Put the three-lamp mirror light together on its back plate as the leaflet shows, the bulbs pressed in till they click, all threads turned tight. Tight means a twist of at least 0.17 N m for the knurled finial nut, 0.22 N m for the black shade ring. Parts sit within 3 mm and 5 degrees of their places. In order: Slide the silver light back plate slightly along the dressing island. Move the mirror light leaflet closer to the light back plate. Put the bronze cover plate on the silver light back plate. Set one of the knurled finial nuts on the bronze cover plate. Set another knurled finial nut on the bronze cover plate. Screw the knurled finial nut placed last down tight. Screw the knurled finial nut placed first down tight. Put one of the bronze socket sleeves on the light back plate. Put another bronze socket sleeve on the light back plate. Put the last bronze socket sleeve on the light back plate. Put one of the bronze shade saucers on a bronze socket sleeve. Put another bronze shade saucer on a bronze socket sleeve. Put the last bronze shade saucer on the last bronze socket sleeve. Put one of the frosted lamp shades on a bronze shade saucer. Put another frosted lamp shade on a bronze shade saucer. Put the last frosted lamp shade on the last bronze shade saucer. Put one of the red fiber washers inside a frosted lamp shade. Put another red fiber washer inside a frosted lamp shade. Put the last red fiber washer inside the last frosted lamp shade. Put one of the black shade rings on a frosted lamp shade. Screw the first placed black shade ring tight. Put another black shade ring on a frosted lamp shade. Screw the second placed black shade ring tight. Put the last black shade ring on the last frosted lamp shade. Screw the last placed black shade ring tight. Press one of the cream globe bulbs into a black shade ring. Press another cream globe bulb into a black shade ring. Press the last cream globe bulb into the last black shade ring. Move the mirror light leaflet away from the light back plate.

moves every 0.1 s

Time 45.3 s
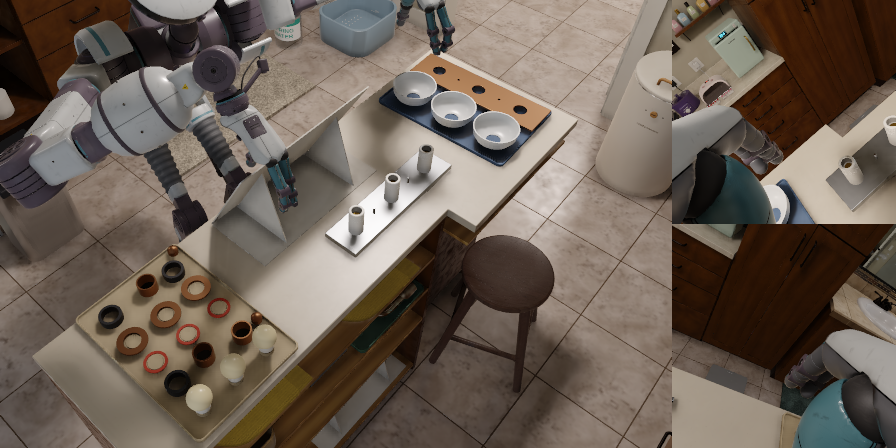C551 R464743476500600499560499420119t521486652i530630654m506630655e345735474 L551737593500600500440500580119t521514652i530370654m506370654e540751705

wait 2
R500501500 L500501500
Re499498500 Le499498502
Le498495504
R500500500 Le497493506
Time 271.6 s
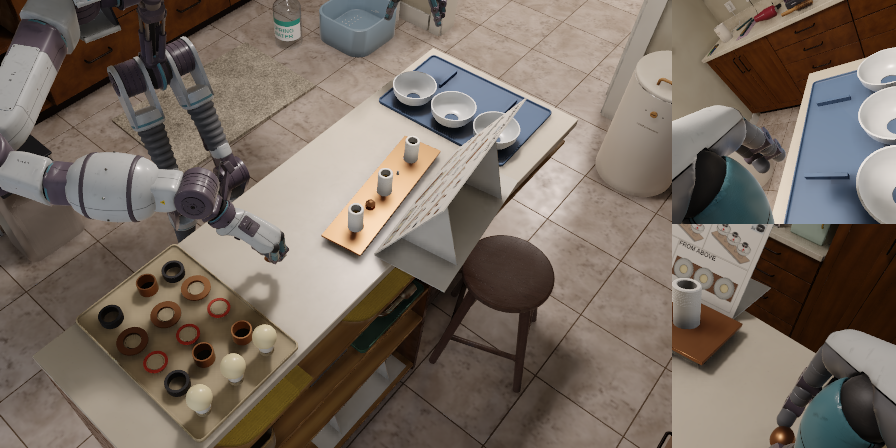C551 R461800471511597521587500451007t522538653i523577655m509555579e317739485 L554767657500600500401500514119t522514652i534370653m509370655e483716768

R498505495518501490500e489511505
R498506496518501489500e491516507
R498506496518500489500
R498506496517500490500
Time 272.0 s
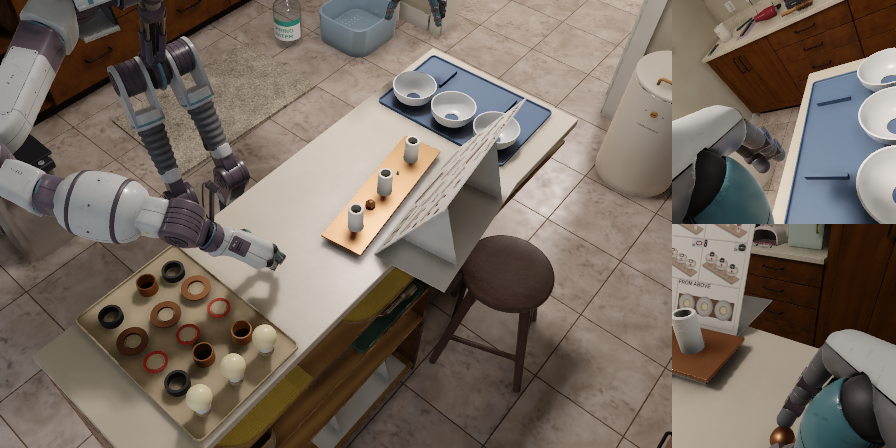C551 R460802471523588542587500451007t522538653i523577655m509555579e313745488 L555767657500600500401500514119t522514652i534370653m509370655e483716768

R499507497518500490500
R500507497517501491500
R499504498511501494500
R499502499504500497500
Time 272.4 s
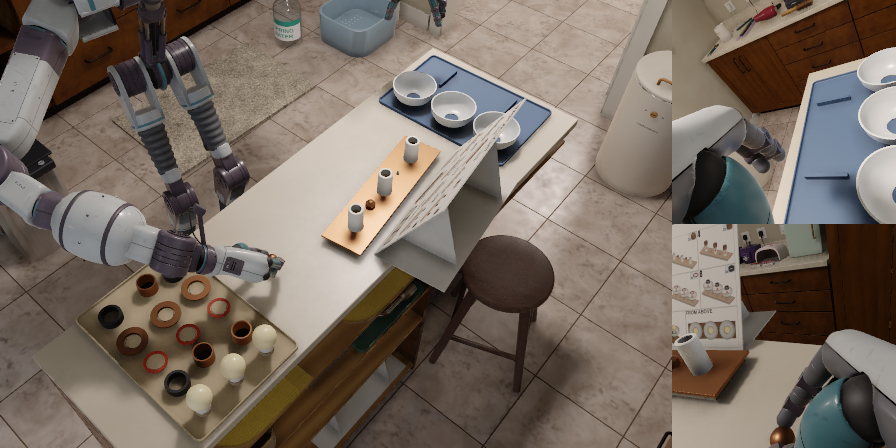C551 R460803470535571561587500451007t522538653i523577655m509555579e313754491 L555767657500600500401500514119t522514652i534370653m509370655e483716768

R500499500t501512497i502489497
Rt501507498i501494498
Rt501506499i501495499
hold
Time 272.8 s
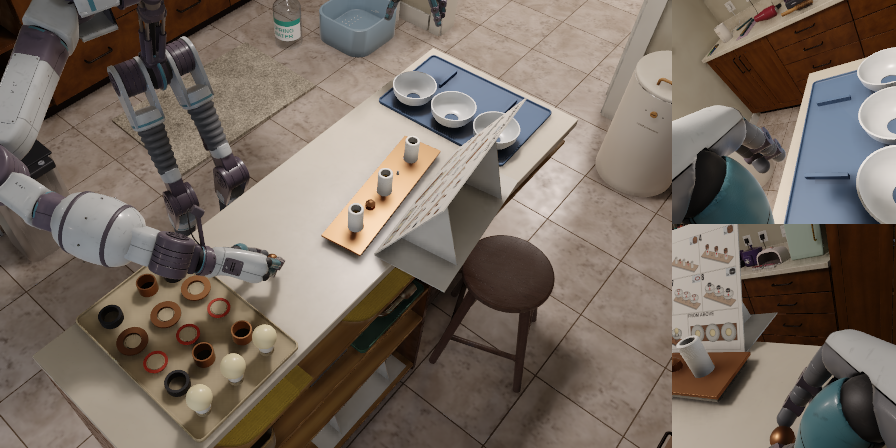C551 R460803470535571561587499451008t522538653i524578655m509555579e313754491 L555767657500600500401500514119t522514652i534370653m509370655e483716768

Rt500506499m500500501
hold
R500501501
R500507501
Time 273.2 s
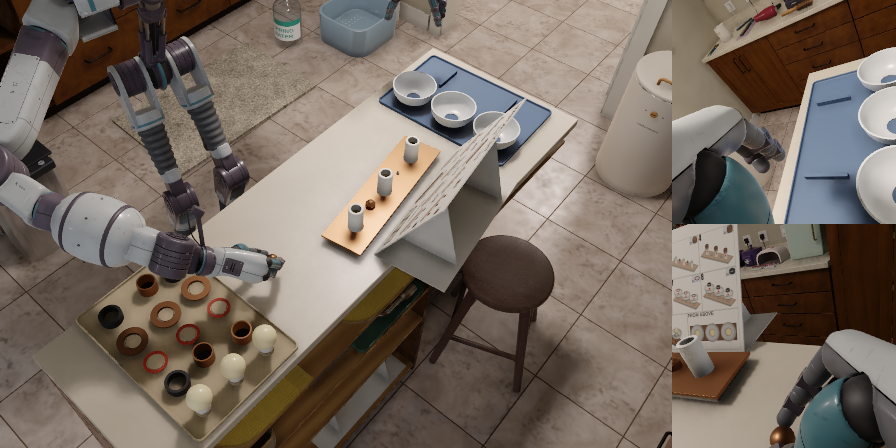C551 R460803470535571561587499451008t522538653i524579655m509555580e313754491 L555767657500600500401500514119t522514652i534370653m509370655e483716768

R500513500
R500516500
R500514500
R500509501
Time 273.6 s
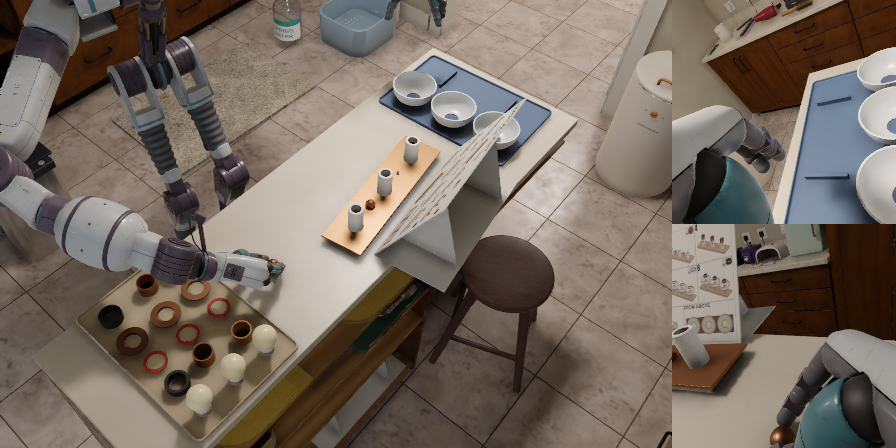C551 R460809470535571562587499451008t522538653i524579655m509555580e314757492 L555767657500600500401500514119t522514652i534370653m509370655e483716768

hold
Rt501507498i500493498
R500502500t501508498i501491498
Rt501510497i501490497m500500499
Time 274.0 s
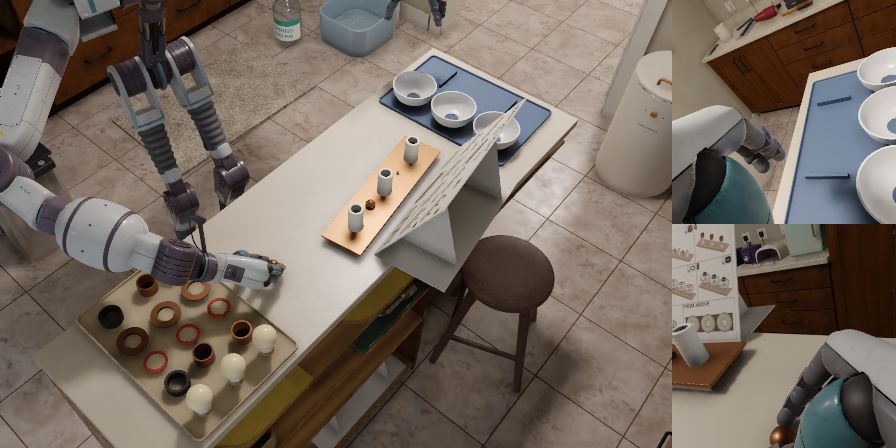C551 R460809470535571561587499451008t522538653i523578655m509555580e314758492 L555767657500600500401500514119t522514652i534370653m509370655e483716768

Rt501511497i502488497
Rt501513496i502487496
Rt501514496
Ri502487496
R500501500m500501500
R500500500t501507498i501493498
Rt500500499i499500500m500499500
Rt500499500i500501500m500499500
hold
Rt500499500i500501500
Ri500501500
Rt500496500i499504500
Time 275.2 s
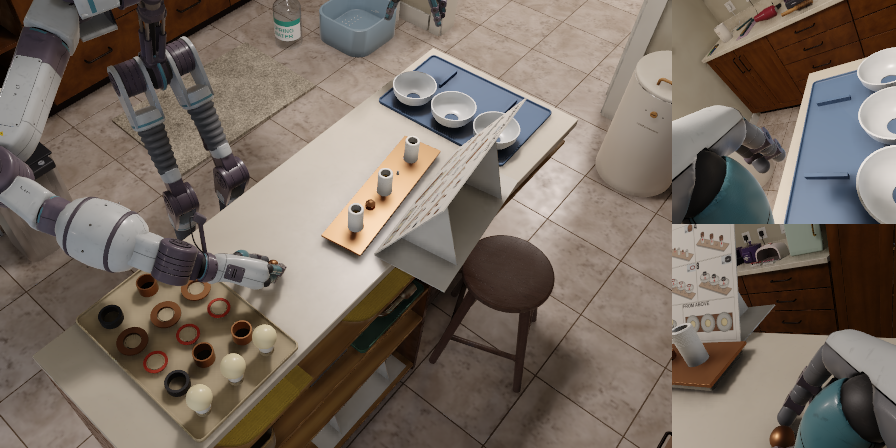C551 R461809470535571561587499451011t522536653i524580655m509555579e314757492 L555767657500600500401500514119t522514652i534370653m509370655e483716768

Ri499504500
Rm500500503
Rm500500507
R498497497t500499500m500500507e499494497
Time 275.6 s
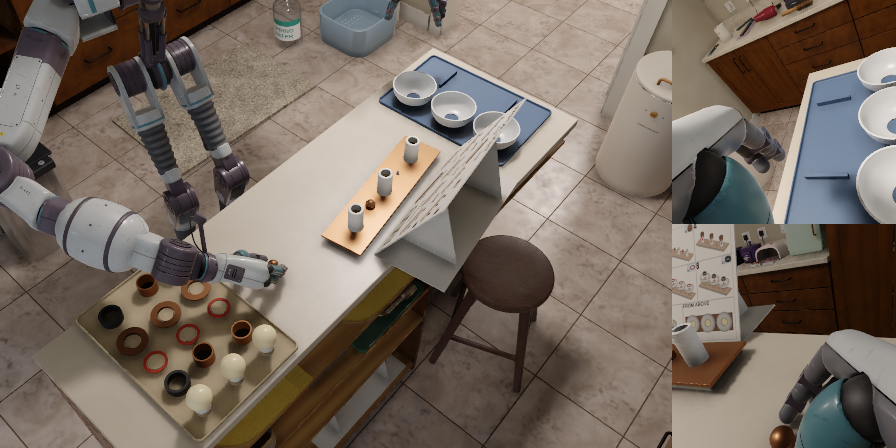C551 R460809470535571561587500451016t522533653i523584655m509555584e314757492 L555767657500600500401500514119t522514652i534370653m509370655e483716768

R495490491m500500504e497492497
R491484485m500500503
R489483481m500500503
R489486479
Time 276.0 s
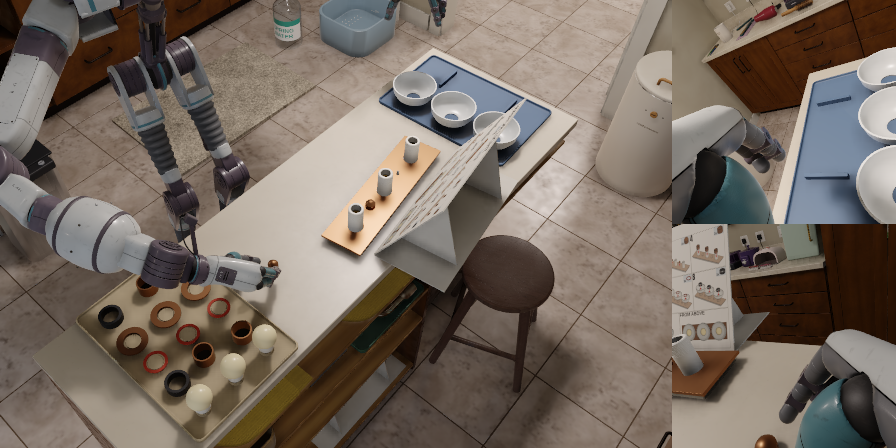C551 R457803464535571561587499451017t522532653i523584655m509555588e312754491 L555767657500600500401500514119t522514652i534370653m509370655e483716768

R490489480m500500503
R493493486m500500503
R496497493
Rm500500503
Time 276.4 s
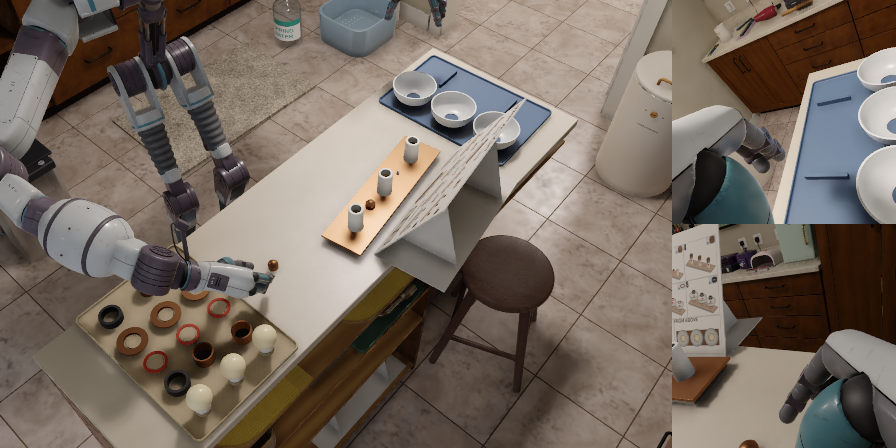C551 R454801459535571561587499451017t522532653i523584655m509554591e312753491 L555767657500600500401500514119t522514652i534370653m509370655e483716768

hold
hold
R500500500
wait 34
R503497504494500504500
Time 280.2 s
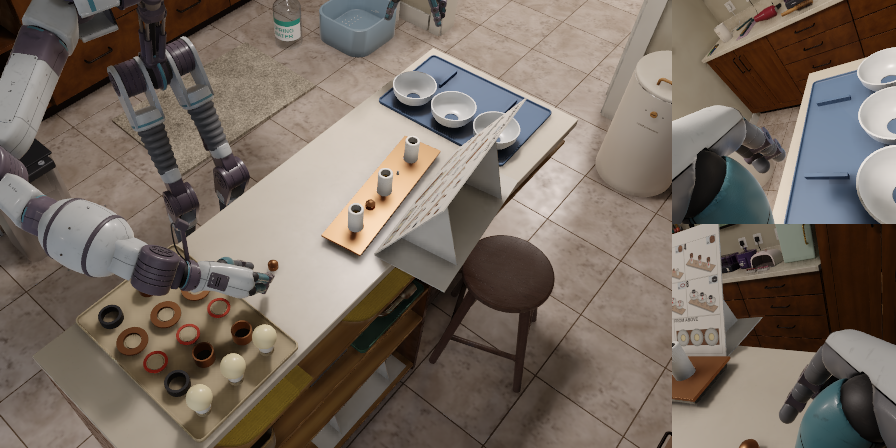C551 R454801459535571561587500451017t522532653i523584655m509554593e312753491 L555767657500600500401500514119t522514652i534370653m509370655e483716768

R505494509488501508500
R507489512484501509500e498469490
R506491513484501509500e500472491
R506491512484500509500
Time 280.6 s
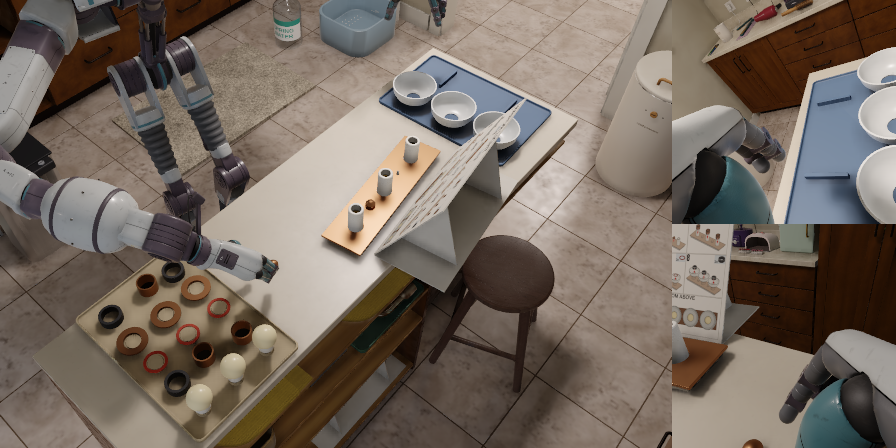C551 R456798463525586544586500449017t522532653i523584655m509554593e311743488 L555767657500600500401500514119t522514652i534370653m509370655e483716768

R506493511484500510500
R507492511484500510500
R508493512484501509500
R507493512484501509500
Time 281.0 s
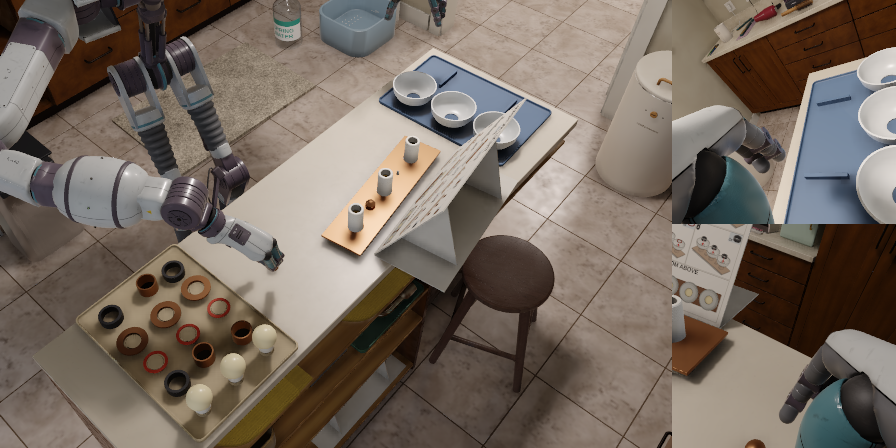C551 R459796467513596523586500448017t522532653i523584655m509554593e314737485 L555767657500600500401500514119t522514652i534370653m509370655e483716768

R507493512483500510500
R507493512484500510500e519488494
R507494511485500509500
R504496506490501506500
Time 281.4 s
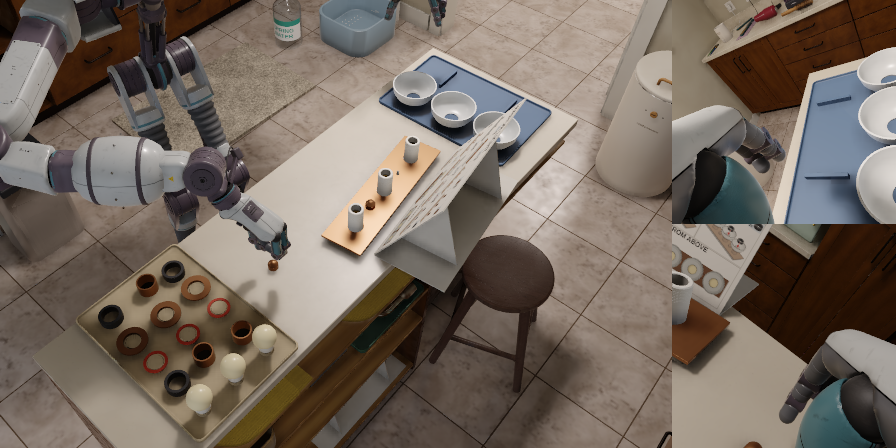C551 R461793470501600501585500448017t522532653i523584655m509554593e321733483 L555767657500600500401500514119t522514652i534370653m509370655e483716768

hold
hold
hold
hold
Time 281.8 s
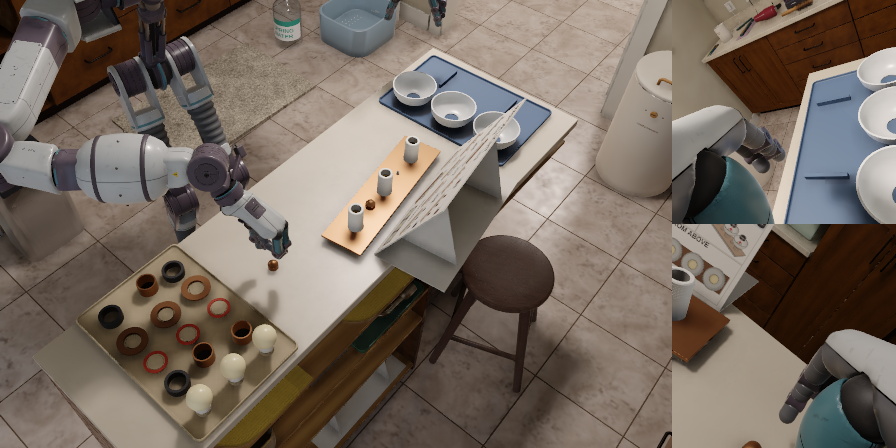C551 R461793470500600500585500447017t522532653i523584655m509554593e322732483 L554767657500600500401500514119t522514652i534370653m509370655e483716768

hold
hold
hold
hold
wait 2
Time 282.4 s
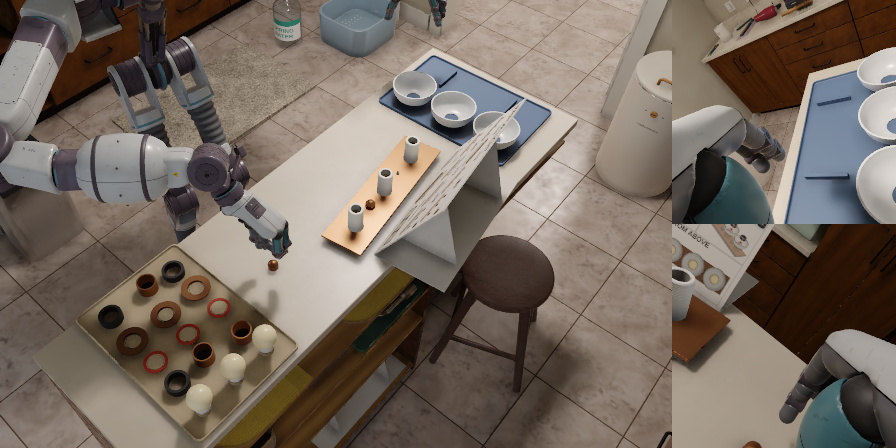C551 R461793470500600500585500447017t522532653i523584655m509554593e323732483 L555767657500600500401500514119t522514652i534370653m509370655e483716768

hold
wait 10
R501511502
R502522504
R502529504
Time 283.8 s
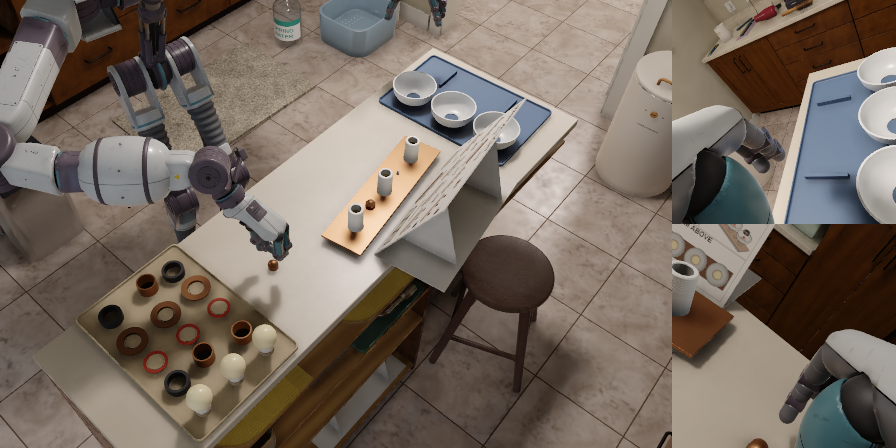C551 R461798471500600500585500447017t522532653i523584655m509554593e323735483 L554767657500600500401500514119t522514652i534370653m509370655e483716768

R502526503
R501524502e502508501
R500521501
R500512500
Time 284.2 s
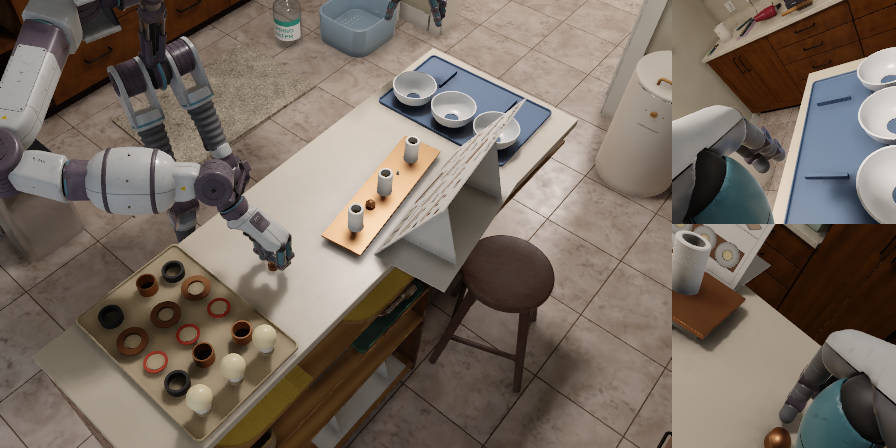C551 R462807472500600500585501447017t522532653i523584655m509554593e324739484 L555767657500600500401500514119t522514652i534370653m509370655e483716768

hold
hold
hold
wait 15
R501501500
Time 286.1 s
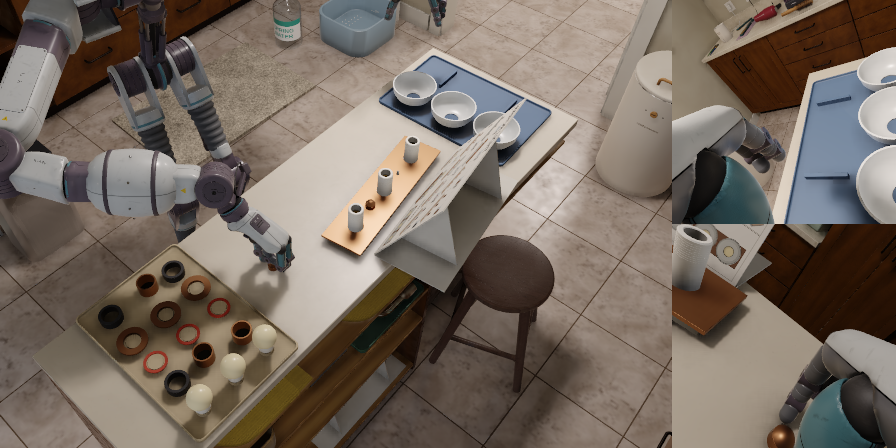C551 R462809472500600500585500447017t522532653i523584655m509554593e324739484 L555767657500600500401500514119t522514652i534370653m509370655e483716768

R501502499
hold
hold
hold
Ri500501500
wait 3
Ri499500500
Rt499503500i500496500
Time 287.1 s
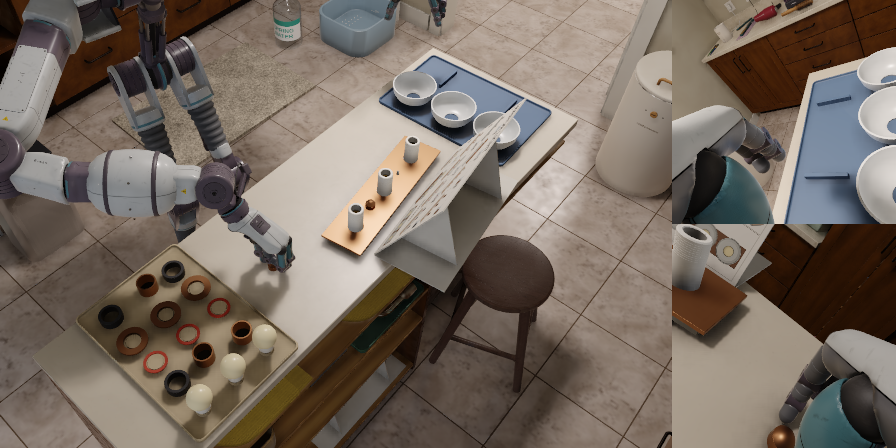C551 R462809472500600500585500447017t522532653i523584655m509554593e324739484 L555767657500600500401500514119t522514652i534370653m509370655e483716768

Rt500507500i501493500
Rt500509500i501495500
Rt500503500i501495500
Rt500499500i500498500
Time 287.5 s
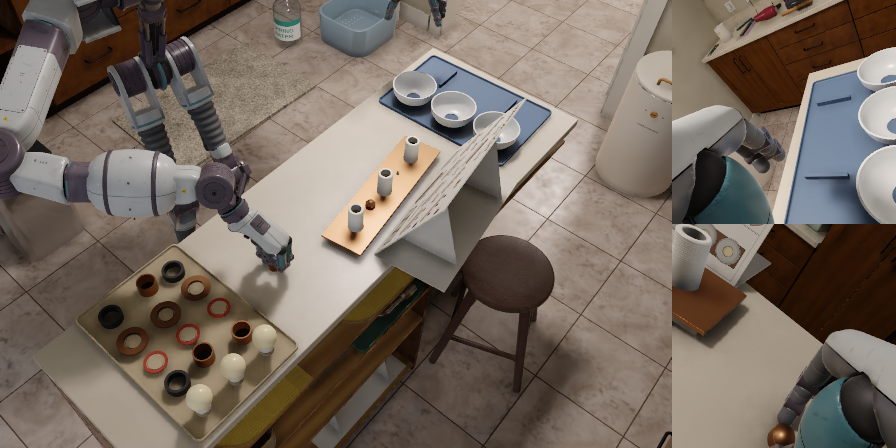C551 R462809471500600500585500447009t522538653i523580655m509554593e324739484 L555767657500600500401500514119t522514652i534370653m509370655e483716768

Rt500502499i500494498m500500498
Rt501506498i501491497m500499496
Rt501508498
Ri501494499m500500496
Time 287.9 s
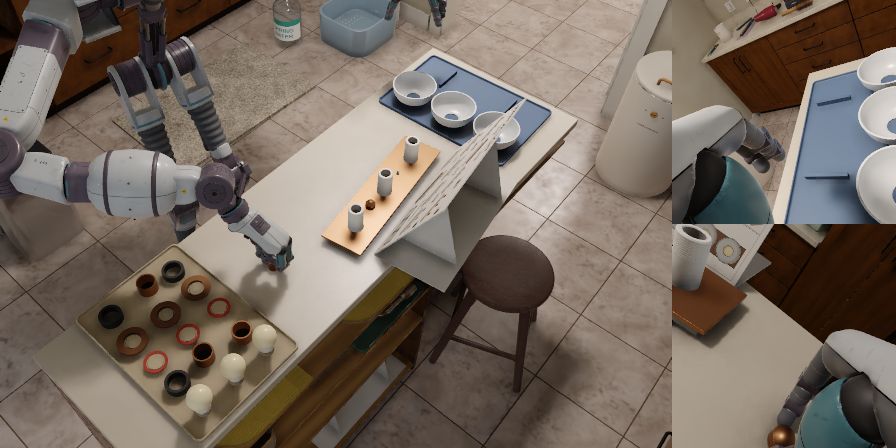C551 R462809471500600500585500447008t522537653i524577654m509554590e324739484 L555767657500600500401500514119t522514652i534370653m509370655e483716768

Rt500504499i500497499m500500496
Rt500503499m500500496
Ri500498500m500500496
hold
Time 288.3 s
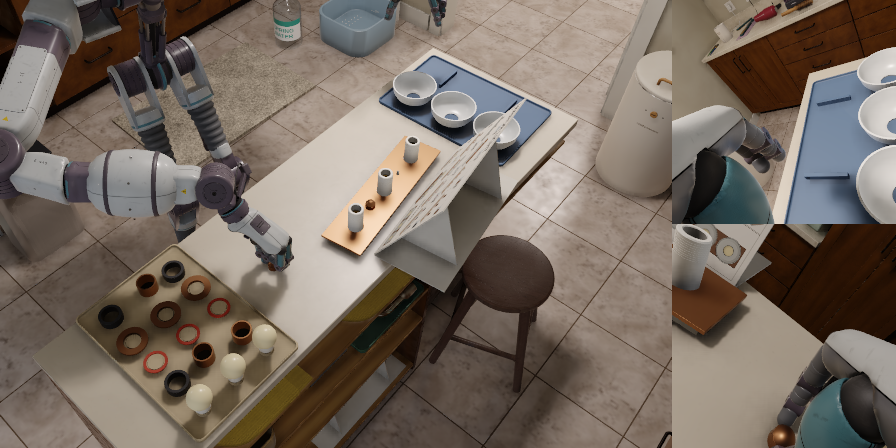C551 R462809472500600500585500447009t521537653i523578654m509554585e324739484 L555767657500600500401500514119t522514652i534370653m509370655e483716768

Ri500497500m500501498
Rt501505499i501496499
Rt501506499m500501498
Rt501505499m500501498
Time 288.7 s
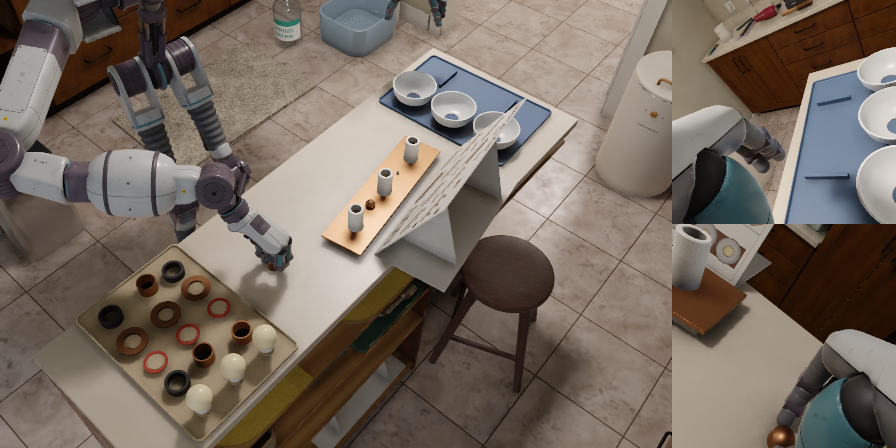C551 R462809471500600500585500447009t521537653i524578655m509555582e324739484 L555767657500600500401500514119t522514652i534370653m509370655e483716768

Rt500504499i500498499m500500499
Rt501505499i500497499
Rt501504499
Ri500498500m500500501
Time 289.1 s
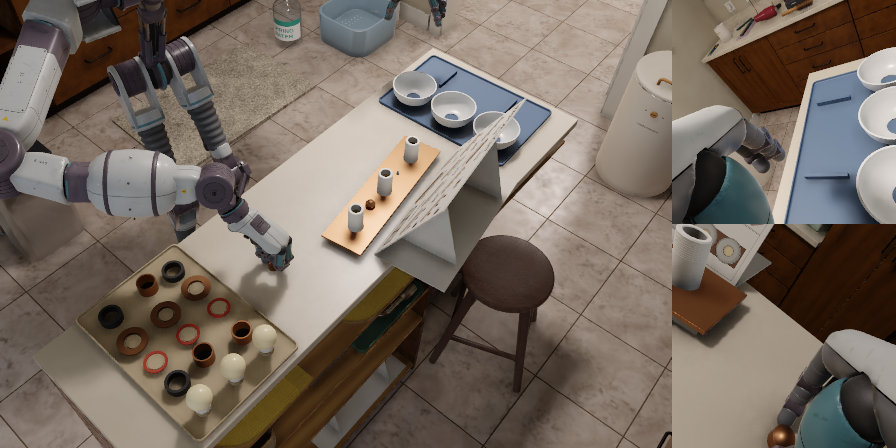C551 R462809472500600500585500447009t522537653i523578654m509555581e324739484 L555767657500600500401500514119t522514652i534370653m509370655e483716768

Rt500503500
Rm500500502
Rt500505499i500496499m500500501
Rt501506499i501495499m500500499
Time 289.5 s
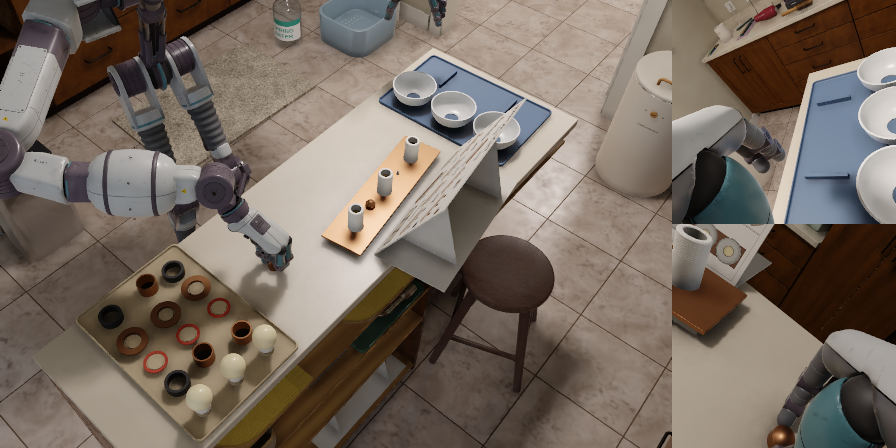C551 R462809472500600500585500447009t522537653i523578655m509555583e324739484 L554767657500600500401500514119t522514652i534370653m509370655e483716768

Rt501507498i501494498m500500498
Rt501507498m500500497
Ri501494498
Rt500504499i500496499
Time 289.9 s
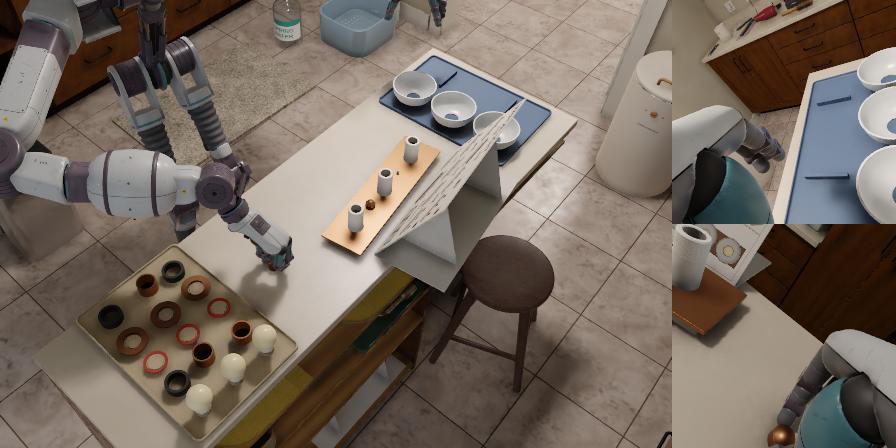C551 R462809471500600500585500447008t522538653i524578654m509555580e324739484 L555767657500600500401500514119t522514652i534370653m509370655e483716768

Rt500502500i500498500m500500501
Rm500500502
Rt500504499m500500503
hold
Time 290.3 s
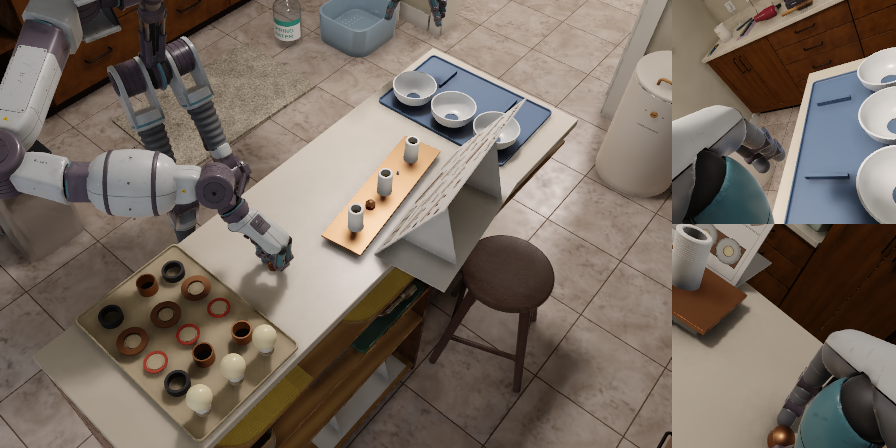C551 R462809472500600500585500447009t522537653i523578655m509555582e324739484 L554767657500600500401500514119t522514652i534370653m509370655e483716768

Ri500497499
Ri501496499
Rt501504499m500500499
Rt501503499i500498499
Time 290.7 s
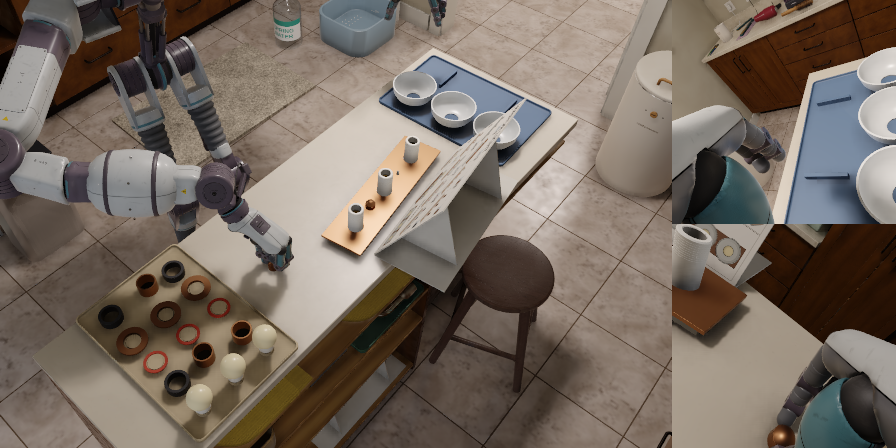C551 R462809471500600500585500447009t521537653i524578655m509555583e324739484 L555767657500600500401500514119t522514652i534370653m509370655e483716768

Rm500500501
hold
hold
hold
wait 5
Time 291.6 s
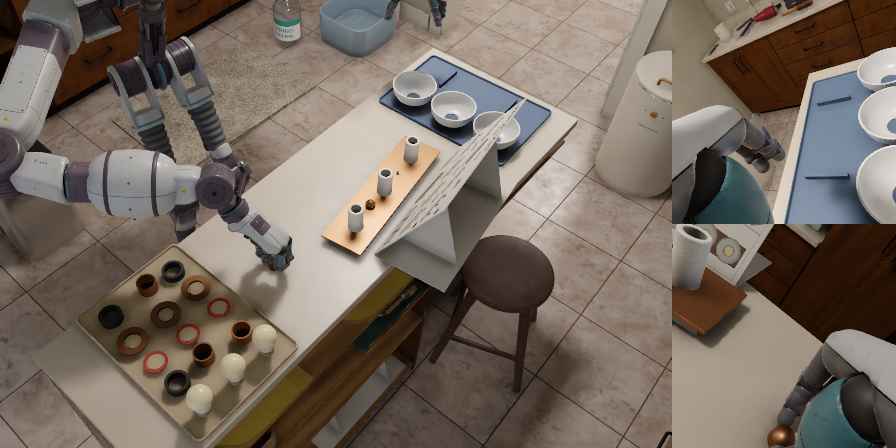C551 R462809472500600500585500447009t522537653i523578654m509555583e324739484 L555767657500600500401500514119t522514652i534370653m509370655e483716768

R503490505500499500500
R508480512
R518478526500497500500i500497500
R527486539500495500500e526498497
